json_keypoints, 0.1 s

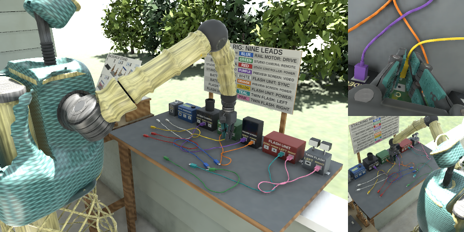R 817 -266 48, 0 0 -100, 3 100 0, 12. Base. Camera -338 -1051 739, 64 67 -38, 71 -70 -2
{"arm": {"points": [817.1, -265.2, 167.9, 816.6, -281.6, 48.0, 817.6, -249.6, 47.9]}, "base": [0.0, 0.0, 0.000]}

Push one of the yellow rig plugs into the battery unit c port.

{"arm": {"points": [829.3, -263.3, 168.5, 829.2, -273.8, 48.5, 829.8, -253.7, 48.5]}}
